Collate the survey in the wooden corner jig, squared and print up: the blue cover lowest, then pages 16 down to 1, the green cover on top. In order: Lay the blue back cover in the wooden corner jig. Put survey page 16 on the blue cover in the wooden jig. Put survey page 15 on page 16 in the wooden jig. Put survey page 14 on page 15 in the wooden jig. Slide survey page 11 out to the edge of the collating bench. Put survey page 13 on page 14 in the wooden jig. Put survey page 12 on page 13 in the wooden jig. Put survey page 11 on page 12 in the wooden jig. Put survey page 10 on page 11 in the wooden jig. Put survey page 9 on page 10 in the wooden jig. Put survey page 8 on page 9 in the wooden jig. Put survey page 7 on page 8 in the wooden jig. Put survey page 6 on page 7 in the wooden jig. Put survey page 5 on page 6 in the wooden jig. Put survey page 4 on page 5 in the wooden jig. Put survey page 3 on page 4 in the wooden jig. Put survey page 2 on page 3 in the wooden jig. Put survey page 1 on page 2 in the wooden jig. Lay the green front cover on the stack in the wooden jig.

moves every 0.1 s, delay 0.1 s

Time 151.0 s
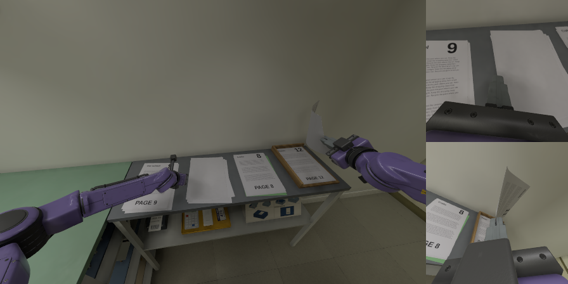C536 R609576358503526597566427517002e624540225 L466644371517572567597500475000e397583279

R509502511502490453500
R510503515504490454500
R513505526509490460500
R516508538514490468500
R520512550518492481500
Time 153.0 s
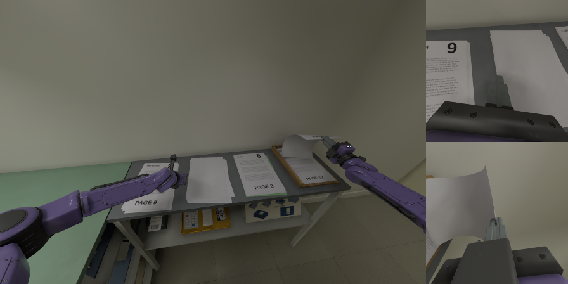C536 R644601393491491599500400491002e632581262 L466644371518572567597500475000e397583279

R506553448492497499500
R506557452492498499500
R506560457493498500500
R505563461493499500500
R504566465494499499500
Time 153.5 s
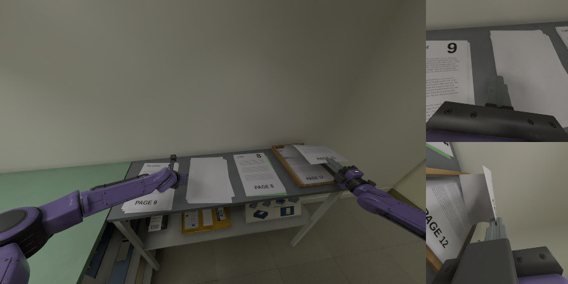C536 R646622374488501599500400501002e635578250 L466644371518572567597500475000e397583279

R504567468495500499500
R504560474
R504548480498500500500
R502532488
R500518493499500500500
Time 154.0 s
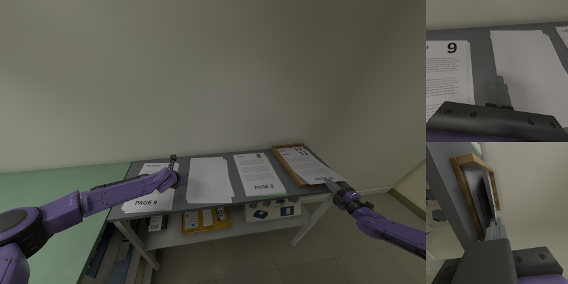C536 R648645363487506599499400506002e634581253 L466644371517572567597500475000e397583279

hold
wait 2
R500500500
hold
R499500504
R496499512
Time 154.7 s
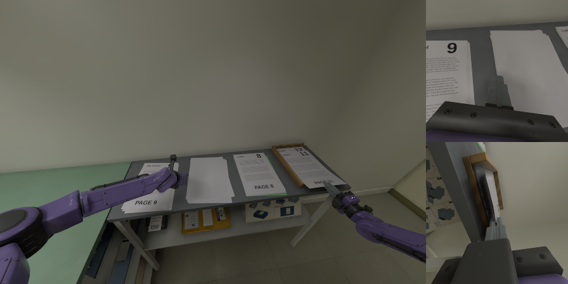C536 R648648362487507599499400507002e634583254 L466644371517572567597500475000e397583279

R493499520
R491499525
R490500524
R491500520500499500500
R492500514
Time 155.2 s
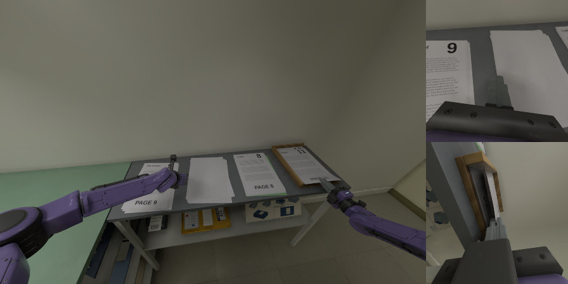C536 R645648369487507599499400507002e633585258 L466644371517572567597500475000e397583279

R495499510
R497500507
R499500504
R501500502500500500511
hold
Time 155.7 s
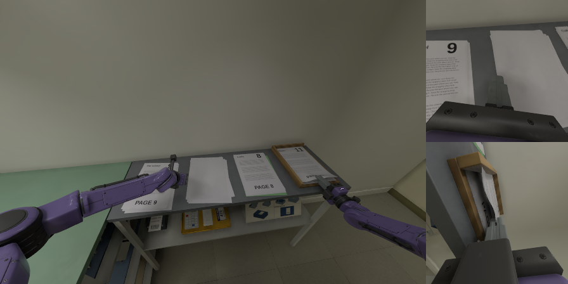C536 R643648373486506599499400506002e632586261 L466644371517572567597500475000e397583279

hold
hold
R500500498
R500500496
R501500492
R501500490
